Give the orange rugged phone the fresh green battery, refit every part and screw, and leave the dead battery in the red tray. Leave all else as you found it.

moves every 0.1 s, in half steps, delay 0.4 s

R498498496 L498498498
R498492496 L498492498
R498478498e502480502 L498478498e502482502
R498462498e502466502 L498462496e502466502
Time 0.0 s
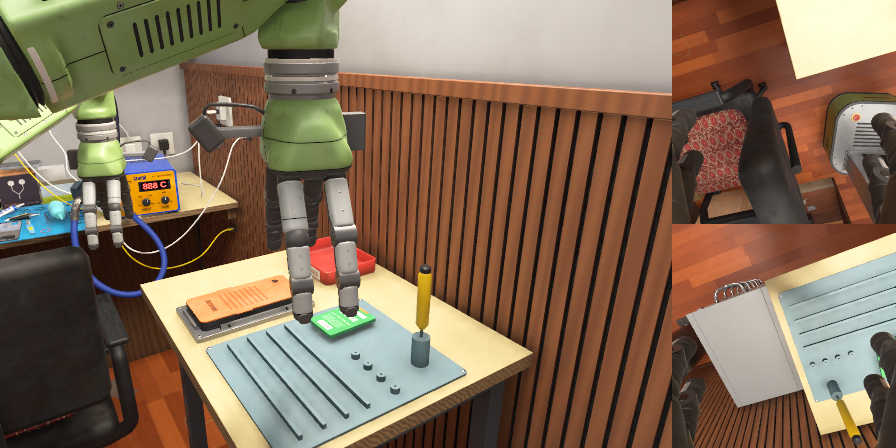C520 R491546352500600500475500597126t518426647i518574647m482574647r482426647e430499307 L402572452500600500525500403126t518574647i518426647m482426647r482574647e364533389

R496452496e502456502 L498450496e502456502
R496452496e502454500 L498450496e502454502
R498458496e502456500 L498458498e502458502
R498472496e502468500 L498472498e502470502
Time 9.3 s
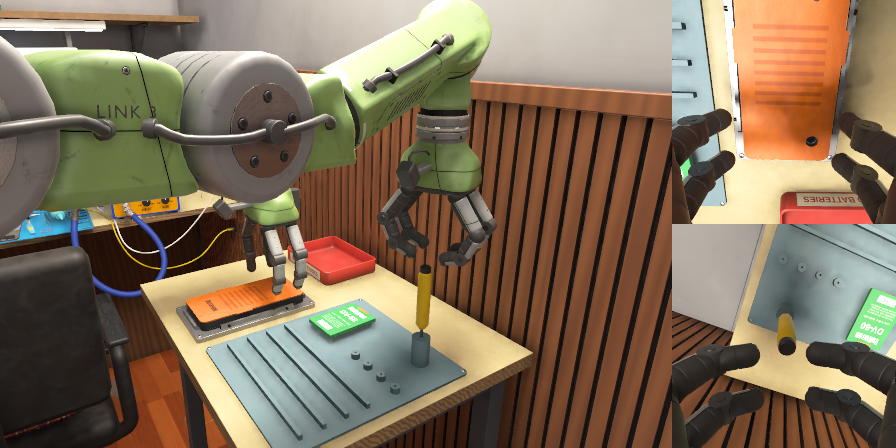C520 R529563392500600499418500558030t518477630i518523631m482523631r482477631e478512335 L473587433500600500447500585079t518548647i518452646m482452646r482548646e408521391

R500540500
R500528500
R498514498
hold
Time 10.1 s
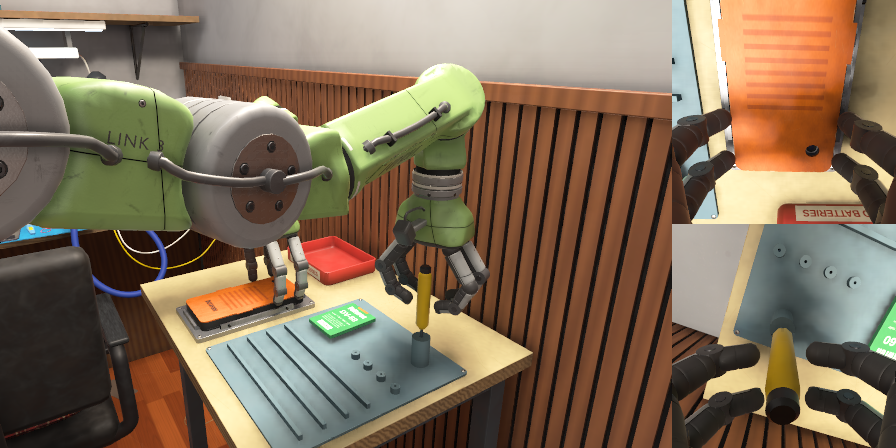C520 R529578392500600500418500558030t518477630i518523631m482523631r482477631e478520335 L474591434500600500447500585079t518548647i518452646m482452646r482548646e409523391

hold
Lt500494500i500506500m500506500r500494500
Lt500488500i500511500m500511500r500488500
Lt500488500i500512500m500512500r500488500
Lt500498500i500506500m500506500r500494500
Lt500494499i500512499m500512499r500488499
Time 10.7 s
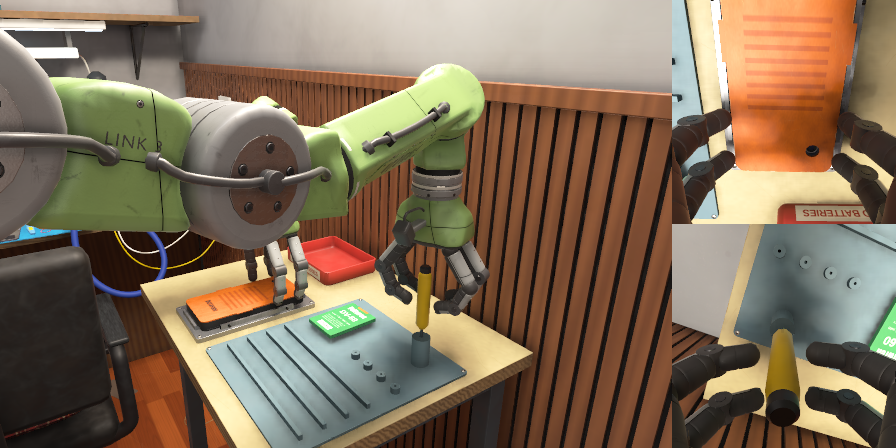C520 R529578392500600500418500558030t518477630i518523631m482523631r482477631e477520334 L474590433500600500447500585079t518548647i518452646m482452646r482548646e409523391

Li500513498m500513498r500486498
Lt500493499i500514498m500514498r500485498
Lt500492499i500516498m500516498r500483498
Lt500491498i500517497m500517497r500481497
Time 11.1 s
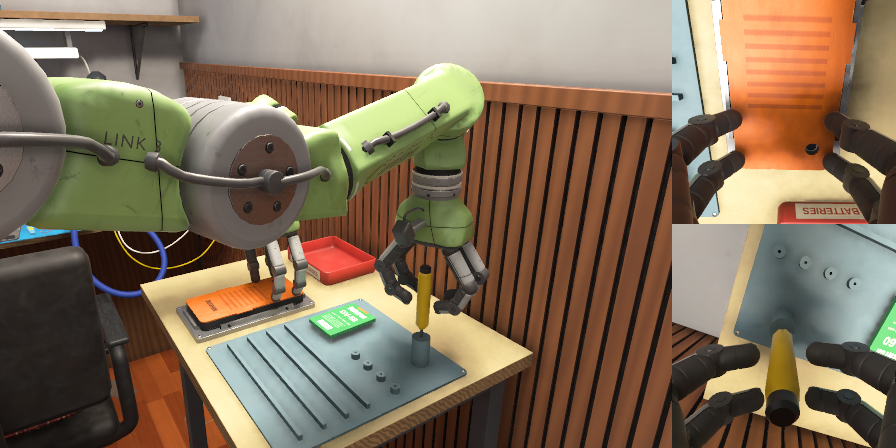C520 R529578392500600500418500558030t518477630i518523631m482523631r482477631e477520334 L474590433500600500447500585061t518538647i518461647m482461647r482541647e409523391

Lt500490498i500518497m500518497r500480497
Lt500489498i500520496m500520496r500479496
L498500498t500488498i500521496m500521496r500477496
R500498500 L498494498t500487498i500523496m500523496r500476496
L498490500t500486497i500524495m500524495r500474495
L498484500t500485497i500526494m500526494r500473494
L498480500500500500500t500484497i500527494m500527494r500472494
L496482500i500527493m500527493r500468492
L496482498t500497499i500524493m500524493r500463492
R500500500 L500482500t500510503i500499500m500499500r500484499
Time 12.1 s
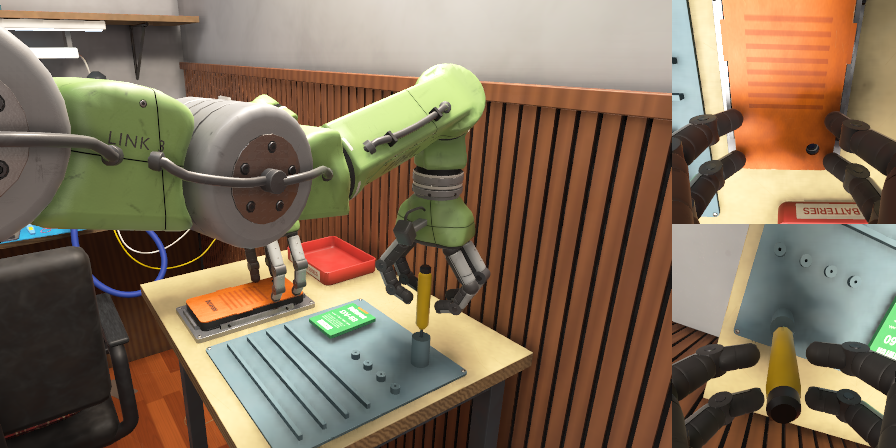C520 R529578393500600500418500558030t518477630i518523631m482523631r482477631e478520335 L474590433500600500447500585061t518538647i518461647m482461647r482541647e409523391

L500490500t500511503i500499501m500499501r500480499
Li500499501m500499501r500478498
L498498498r500478497
L498498498t500505500i500501499m500501499r500483497
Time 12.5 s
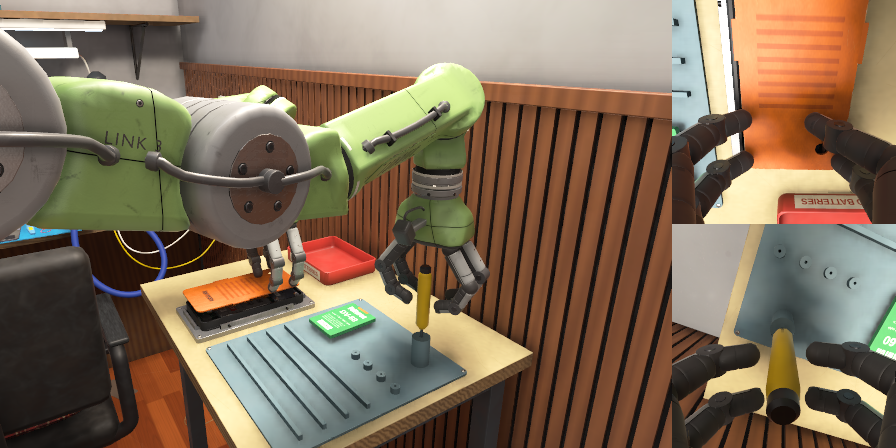C520 R529578392500600500418500558030t518477630i518523631m482523631r482477631e478520335 L473586433500600500447500585038t518522643i518468646m482468646r482548647e408522391

Lt500511500i500496499m500497499r500489498
Lt500518500i500491499m500491499r500497499
Lt500513500i500491499m500491499r500501500
Lt500506500i500494499r500505500
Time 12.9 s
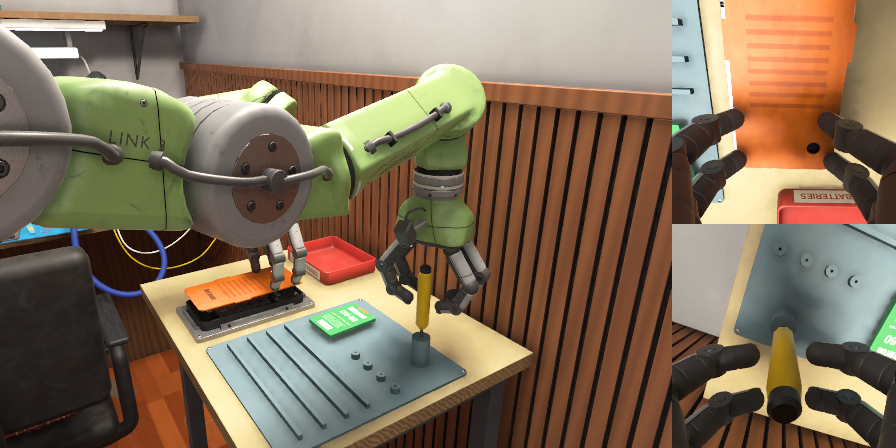C520 R529578393500600500418500558030t518477630i518523631m482523631r482477631e478520335 L474585434500600500447500585055t518532646i518461648m482461647r482541647e409521391

Li500498500m500498500r500510501
Lt500499500i500501500m500501500r500510500
hold
hold
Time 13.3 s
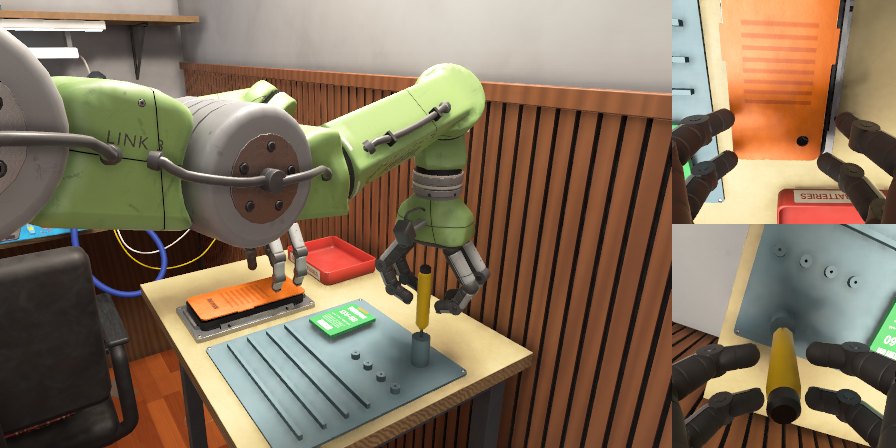C520 R529578393500600500418500558030t518477630i518523631m482523631r482477631e478520335 L474585434500600500447500585079t518548646i518453647m482453646r482536646e409521391

L498488498
L498472498
L498466498
L498474498
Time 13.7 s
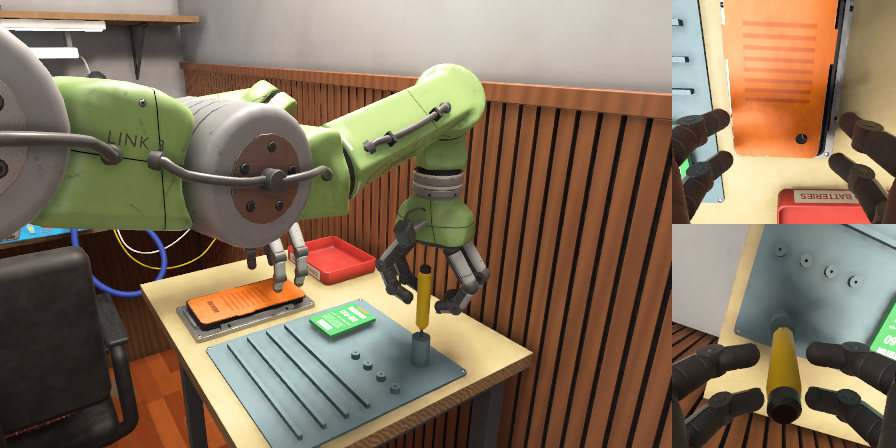C520 R529578393500600500418500558030t518477630i518523631m482523631r482477631e478520335 L474585434500600500447500585081t518549646i518451646m482451646r482546647e409521391

hold
L498504498
L500508498
hold
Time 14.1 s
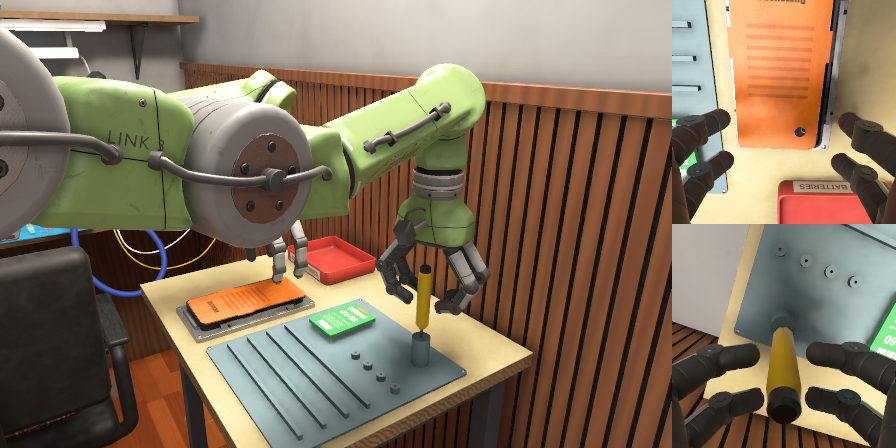C520 R529578393500600500418500558030t518477630i518523631m482523631r482477631e478520335 L473581433500600500447500585081t518548646i518452646m482451646r482547646e408520391

L498500500
hold
hold
R498498498 L502522494
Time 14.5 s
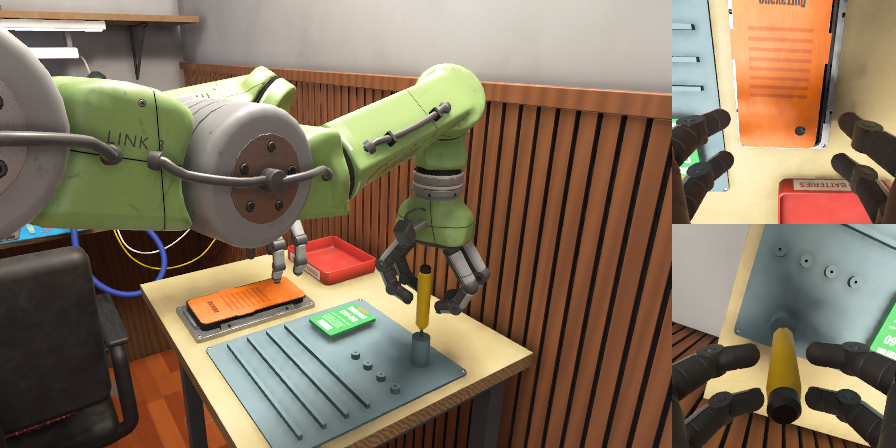C520 R529578393500600500418500558030t518477630i518523631m482523631r482477631e478520335 L474580433500600500447500585081t518548646i518452646m482451646r482548646e409520391

L504542490500502500500
R498498498 L504540490
L502526496502502498500
L500518498
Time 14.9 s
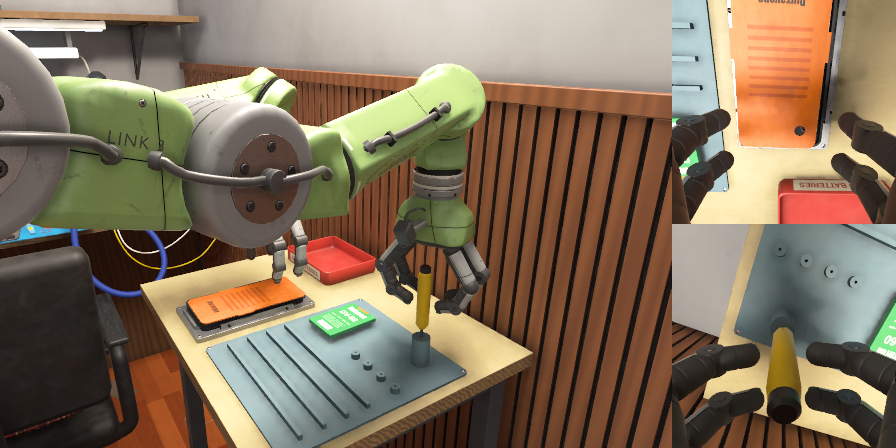C520 R529578393500600500418500558030t518477630i518523631m482523631r482477631e478520335 L473580434500600500447500585081t518548646i518452646m482451646r482548646e409520391

L498516498
L498508500500500500500
hold
hold
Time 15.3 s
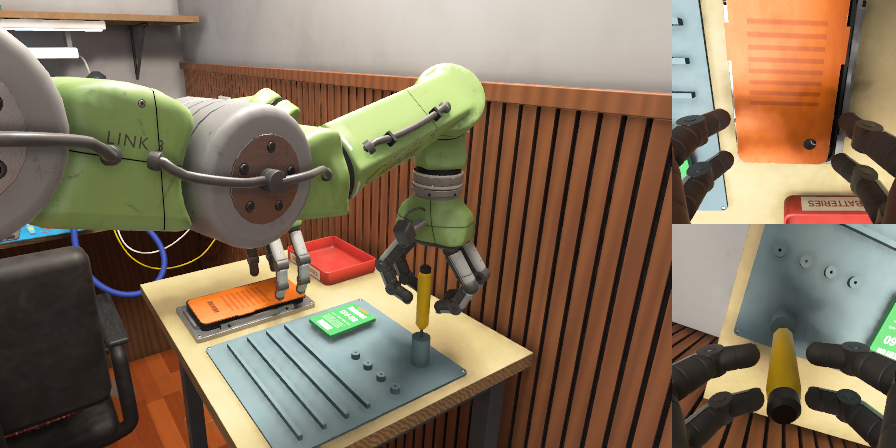C520 R529578392500600500418500558030t518477630i518523631m482523631r482477631e478520335 L475588432500600500448500585081t518548646i518452646m482451646r482548646e409523391

L498500498
hold
hold
Lt500494500i500506500m500506500r500494500
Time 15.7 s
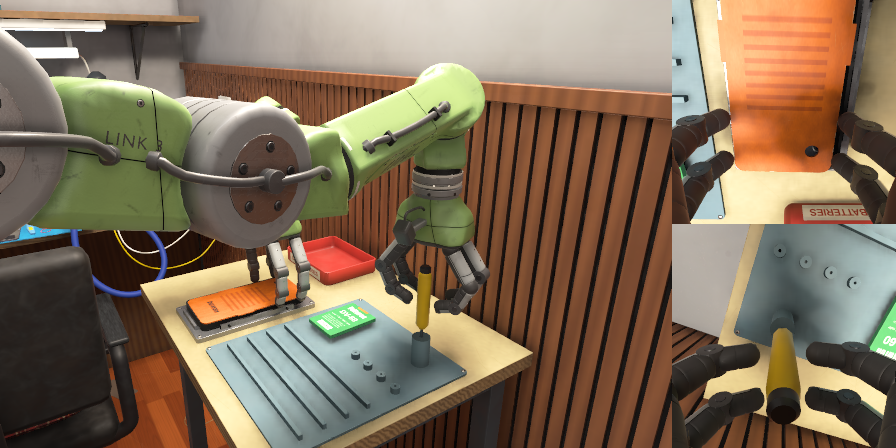C520 R529578392500600500418500558030t518477630i518523631m482523631r482477631e478520335 L474591432500600500448500585081t518548646i518452646m482451646r482548646e409524391

Lt500488500i500512500m500512500r500488500
Lt500488500i500512500m500513500r500487500
Lt500499500i500501500m500502500r500498500
Lt500494499i500510499m500509499r500489499
Lt500494499i500510499m500510499r500487499
Lt500493499i500512499m500511499r500485499
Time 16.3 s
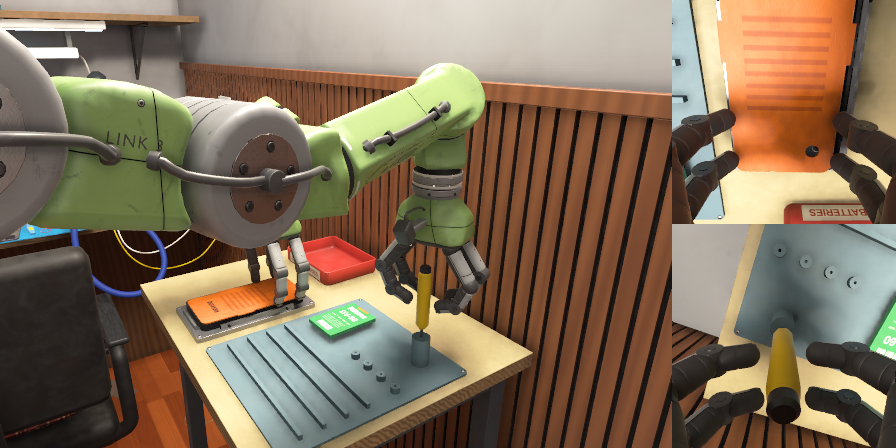C520 R529578392500600500418500558030t518477630i518523631m482523631r482477631e478520335 L474591432500600500448500585071t518543647i518456647m482457646r482546647e409524391

Lt500494500i500510500m500509500r500484499
Li500511499m500510499r500482498
Lt500492499i500512498m500512498r500481498
Lt500490499i500513498m500513498r500479498
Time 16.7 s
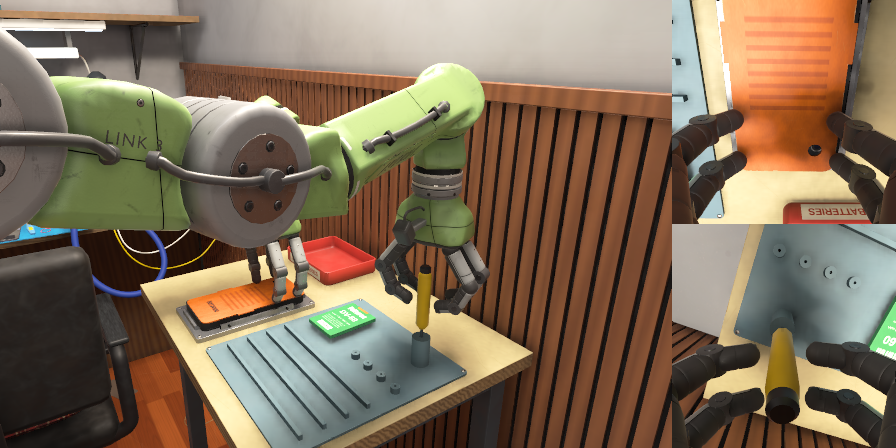C520 R529578392500600500418500558030t518477630i518523631m482523631r482477631e478520335 L474590433500600500448500585061t518540646i518462646m482463646r482546647e409524391

L500500496i500514498m500514498r500478498
L500494496t500488498i500516497m500515497r500477497
L500490494t500487498i500517497m500517497r500476497
L500488496t500486497i500518496m500518496r500476496
L500484496t500485498i500519496m500520496r500474496
L500484498t500484497i500521495m500522495r500473495
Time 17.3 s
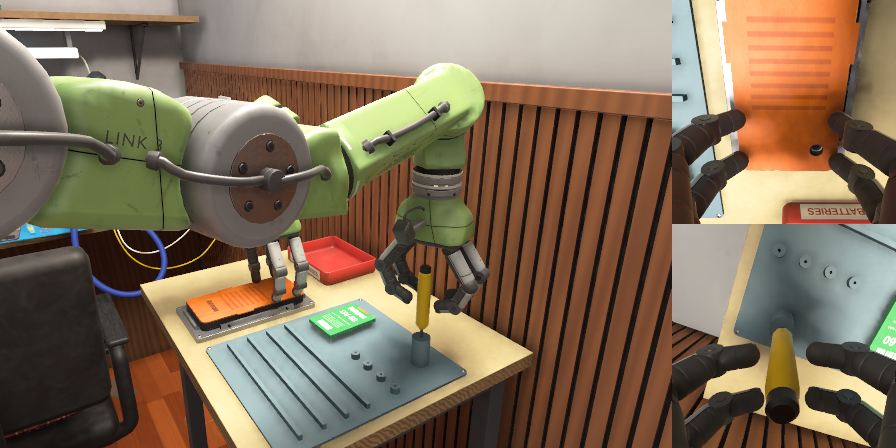C520 R529578393500600500418500558030t518477630i518523631m482523631r482477631e478520335 L474590433500600500448500585061t519540647i518463646m482464646r482543647e409523391

L500482498t500483497i500523495m500523495r500472495
L498476500t500482497i500524494m500525494r500471494
L498478500t500481497i500526494m500526494r500470494
Lt500480496i500527493m500528493r500468493
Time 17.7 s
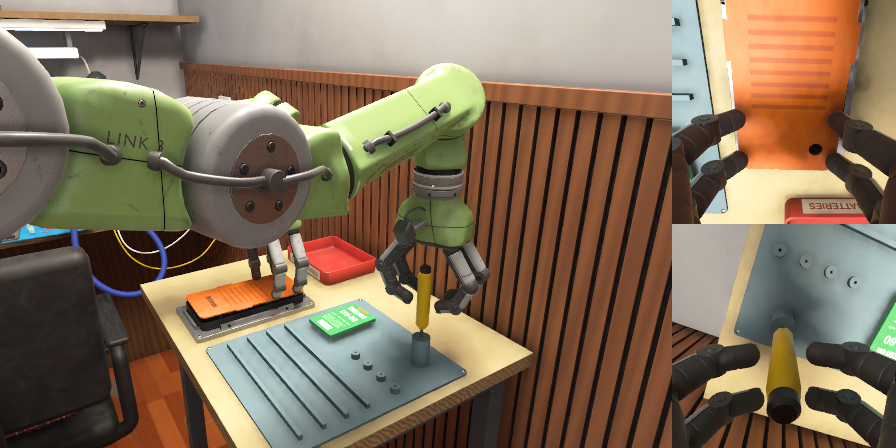C520 R529578392500600500418500558030t518477630i518523631m482523631r482477631e478520335 L474588432500600500448500586061t519540646i518463646m482463647r482543647e409523391

L498496498i500529492m500529492r500467492
Lt500479496i500530492m500531492r500466492
Lt500478495i500532491m500532491r500464491
Lt500477494i500533490m500533490r500463490
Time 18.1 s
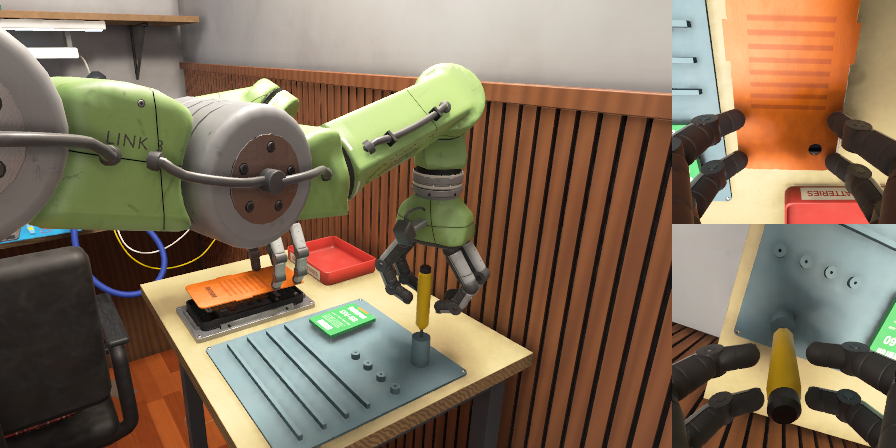C520 R529578392500600500418500558030t518477630i518523631m482523631r482477631e478520335 L475584432500600500448500585061t519540646i518463646m482463647r482542647e409521391

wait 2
L488490516
L475484535502500498500
L465486553
L456494563
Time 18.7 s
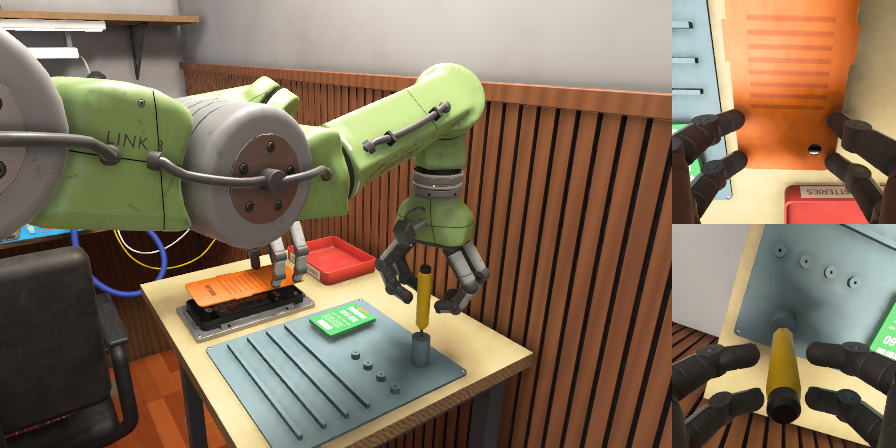C520 R529578392500600500418500558030t518477630i518523631m482523631r482477631e478520335 L474584432500600500448500585061t519539646i518462646m482463647r482542647e409521391

L454498569500498500500
L454500569e495490528
L456502567e497490530
L460506559e497494528
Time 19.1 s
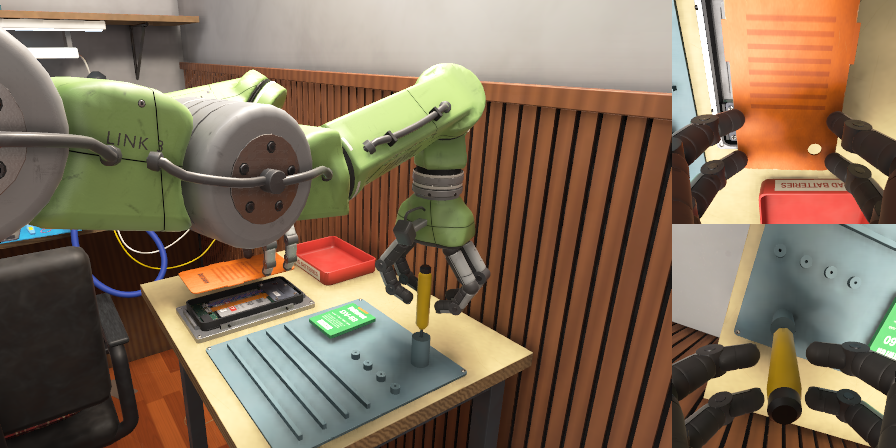C520 R529578392500600500418500558030t518477630i518523631m482523631r482477631e478520335 L469581441501600501448500585061t519539646i518462646m482463647r482542647e407521392

L473518539e499504520
L486528518e502508512
L494536506
L498538500
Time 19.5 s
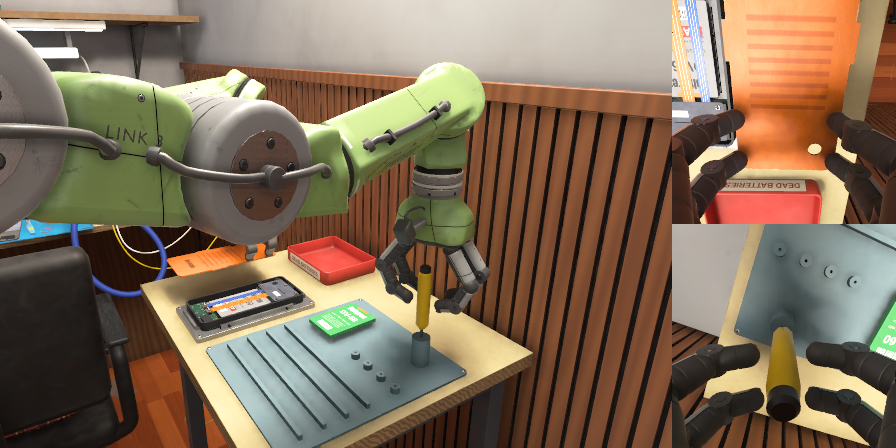C520 R529578393500600500418500558030t518477630i518523631m482523631r482477631e478519335 L460582456501600500447500585061t519539646i518462646m482463647r482542647e406519398

L500538498
L500532498
L498524496
L498514496
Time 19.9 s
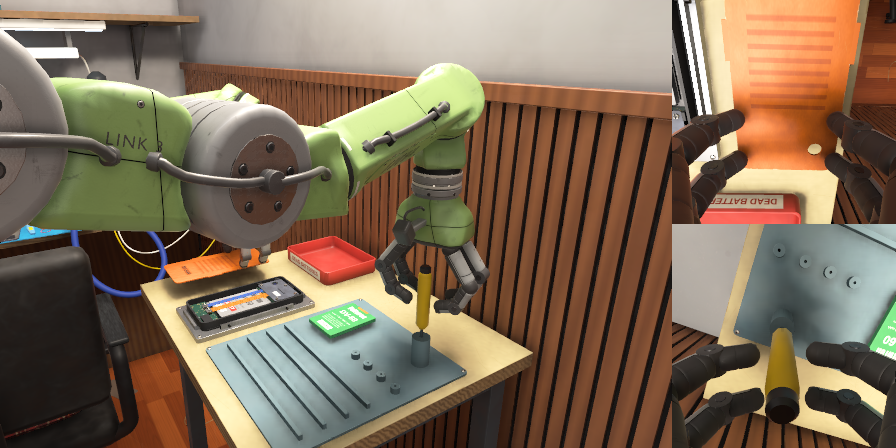C520 R529578393500600500418500558030t518477630i518523631m482523631r482477631e478520335 L457589460501600500447500585061t519539646i518462646m482463647r482542647e406521401

hold
hold
hold
Rt500506500i500495500m500495500r500505500 Lt500479496i500530492m500530492r500466492
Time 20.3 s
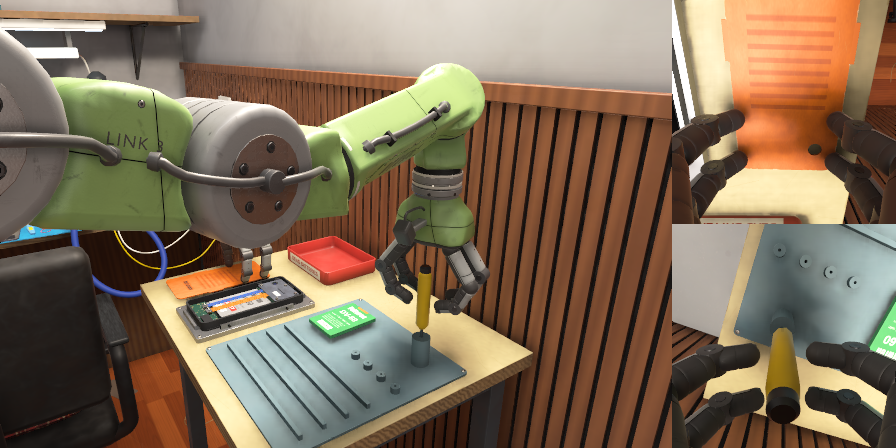C520 R529578393500600500418500558030t518477630i518523631m482523631r482477631e478520335 L457595460501600501447500585061t519539646i518462646m482463647r482542647e406523401

Lt500490499i500515498m500515497r500481497
Ri500495500m500495500r500505500 Lt500503500i500497500m500497500r500498500
Rt500503500i500495500m500495500r500505500 Lt500508500i500491500m500491500r500505500
Ri500495500m500495500r500505500 Lt500509500i500489500m500489500r500506500
Rt500502500i500495500m500495500r500505500 Lt500506500i500489500
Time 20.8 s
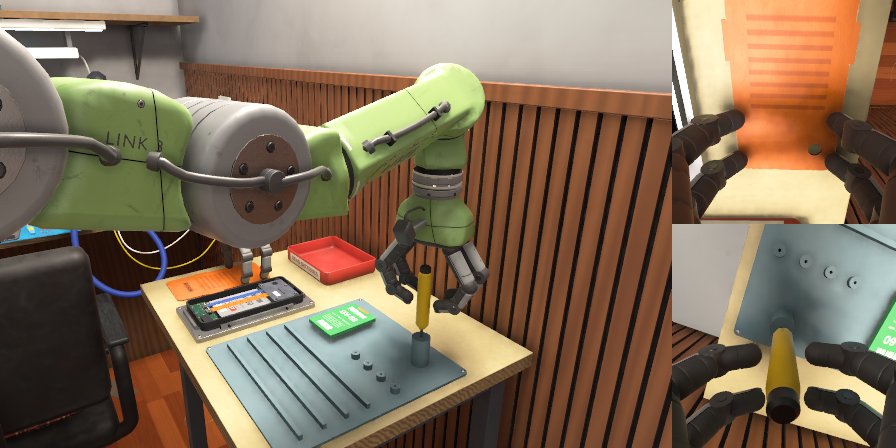C520 R529578392500600500418500558025t518480630i518521631m482521631r482479631e478520335 L457596460501600501447500585061t519539646i518462646m482463647r482542647e406524401

Rt500503500i500495500m500495500r500505500 Li500492500m500497500r500502500
Rt500499500i500500499m500495500r500505500
Rm500495500r500505500
Rm500495500r500505500 Li500501500
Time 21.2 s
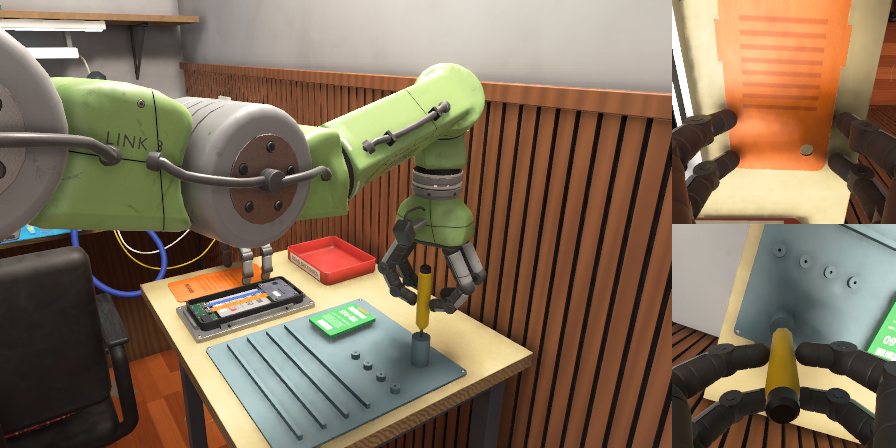C520 R529578392500600500418500558016t518484631i518515631m482515631r482485631e478520335 L457596460501600501447500585076t519547646i518455647m482454647r482546647e406523401

Rm500495500r500505500 Li500503500
Rt500503499i500498499m500498498r500502498
Rt500507498i500492497m500494496r500506496 Li500503500
Rt500510496i500488494m500490493r500510493
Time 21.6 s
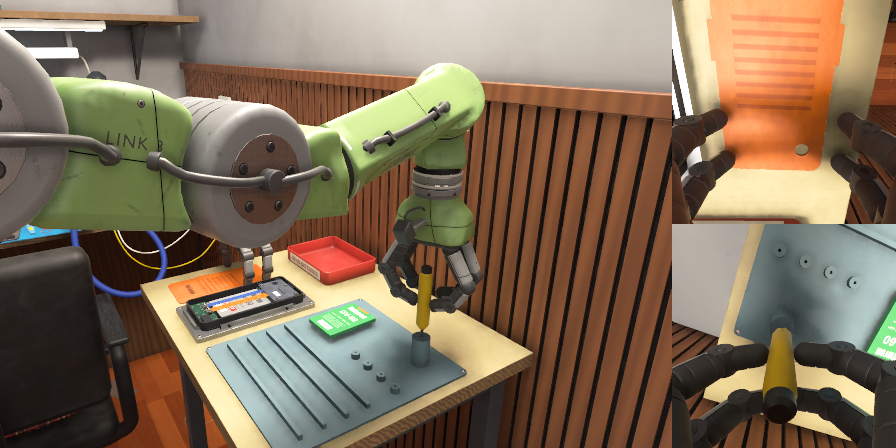C520 R529578392500600500418500558016t518483631i518515630m482509631r482491631e478520335 L457596460501600501447500585082t519547646i518449647m482452647r482547647e406524401

Ri500487493m500489493r500511493
Rt500509496i500487494m500489494r500511494
hold
hold
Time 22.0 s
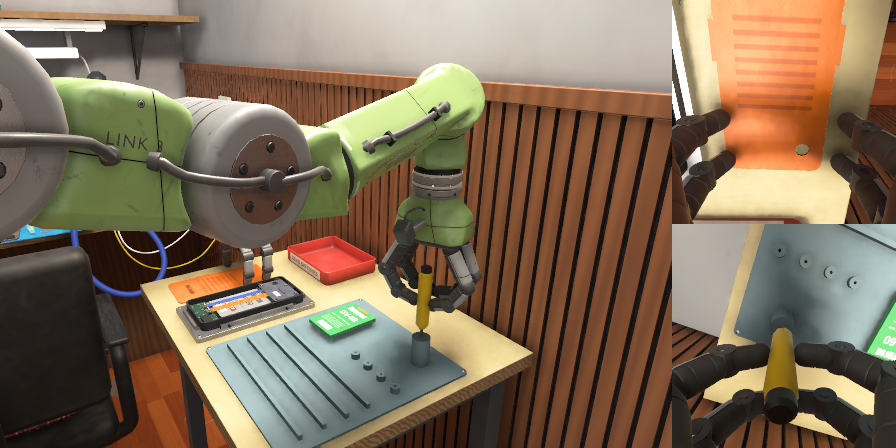C520 R529578392500600500418500558012t518485630i518514630m482506629r482494629e478520335 L457596460501600501447500585079t519547646i518452646m482453647r482547647e406524401

Rt500508495i500486493m500489493r500511493 Li500502500
R498488498 L500490500
R498470498 L500474500
R500456498 L496454500502506498500i500500501
R498452498 L488440500504520494500i500499500
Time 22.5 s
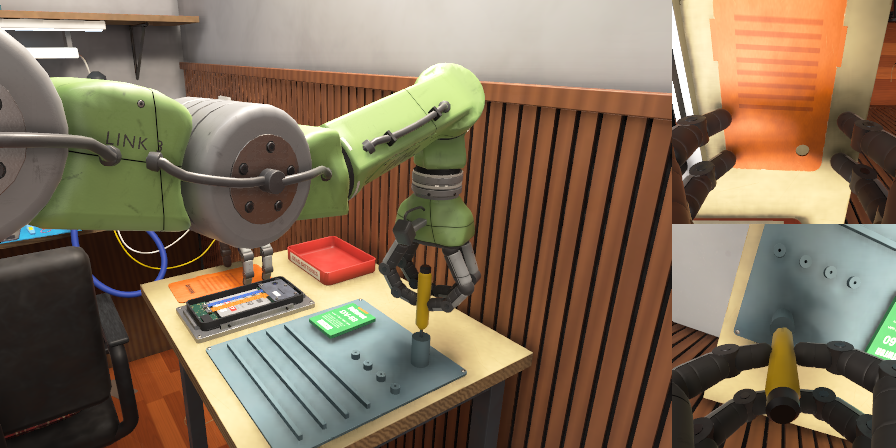C520 R529578392500600500418500558011t518486631i518513630m482506630r482494630e478520335 L457596460501600501447500585079t519547646i518452646m482453647r482547647e406523401

R492450502 L480446505504542486500t500499500
R484448508 L470468509507564478500
R463460525 L464486513505578472500
R437482544 L462490517503584470500
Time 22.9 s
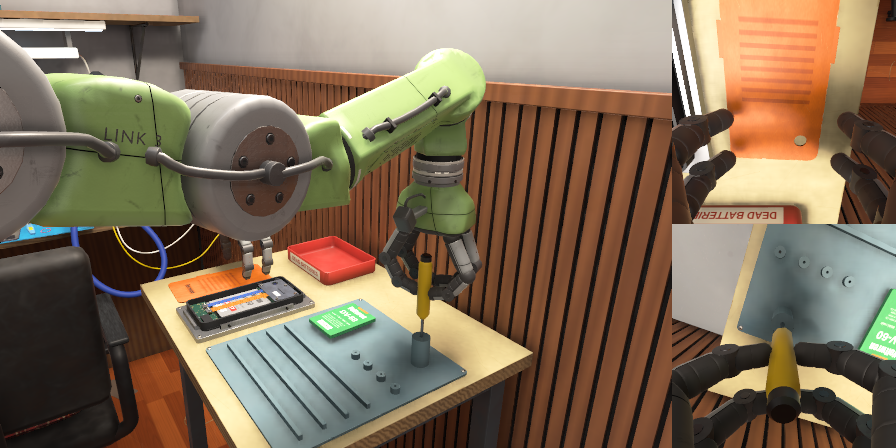C520 R529573393500600500418500558011t518486631i518513630m482506630r482494630e478518335 L457591460501600501449500586078t519548646i518454647m482453647r482547647e405522401

R418498558 L464490519499584470500e481486526
R412504562 L466492519495584472500e493478548
R412504562 L470492517493576476500e500474560
R414504560 L476494511490560482500e505476558
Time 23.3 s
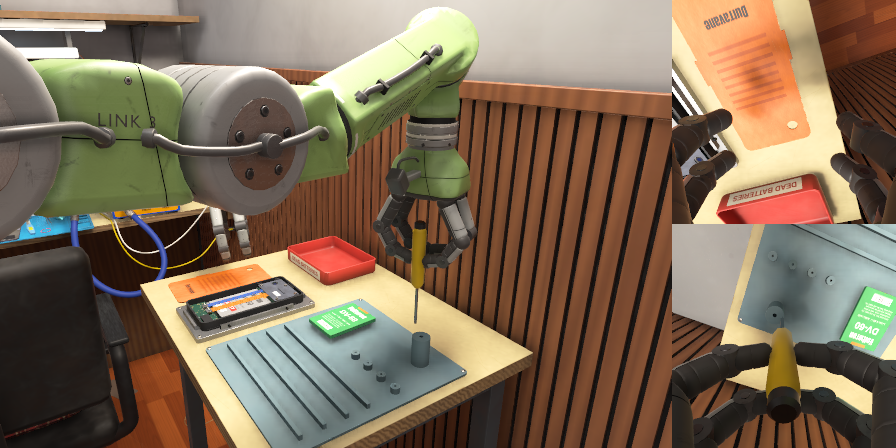C520 R525563395500600500418500558011t518486631i518513630m482506630r482494630e477514336 L452583462517599501489501599078t519547646i518453647m482453647r482547647e398522397

R414504560 L484492506494538488500e505482542
R415504558 L492494500498518496500e503488520
R415502556502500500500
R417500556 L500498496500500500500
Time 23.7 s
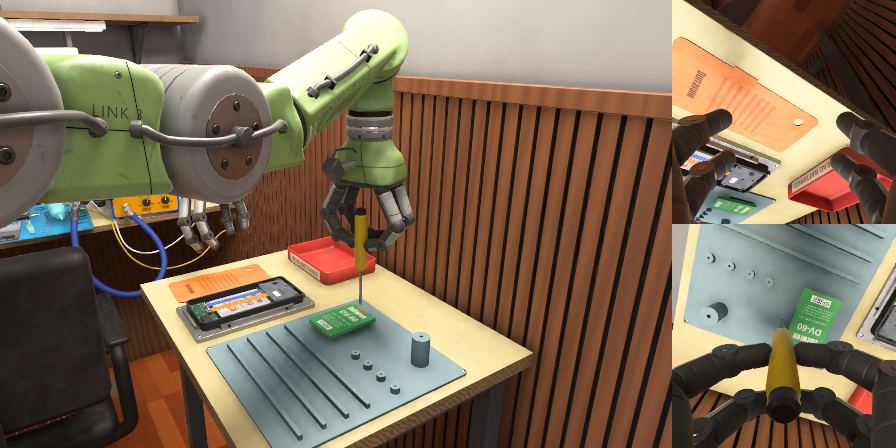C520 R507564408500600499418501558011t518486631i518513630m482506630r482494630e470514342 L445581465533593482547500588078t519547646i518453647m482453647r482547647e395518405

R429506548
R451516533
R474526515
R490530504
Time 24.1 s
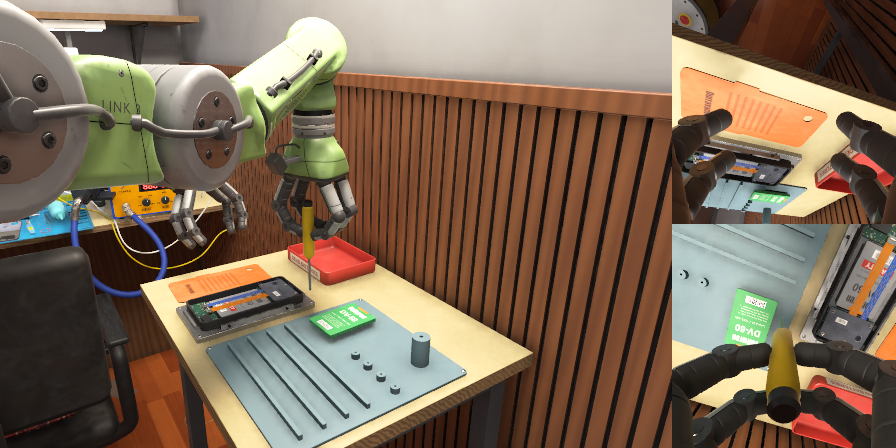C520 R489565421501600499418501558011t518486631i518513630m482506630r482494630e463514349 L443581466533591474562500579078t519547646i518453647m482453647r482547647e395515410

R498524498 L500496496
R500512496
hold
hold
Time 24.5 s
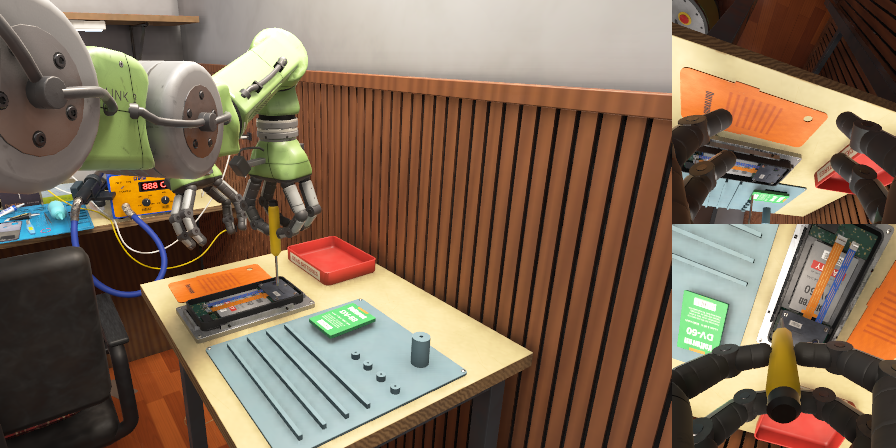C520 R478568430500600499418501558011t518486631i518513630m482506630r482494630e459514355 L443581466534590473561500579078t519547646i518453647m482453647r482547647e395515410

hold
hold
hold
hold
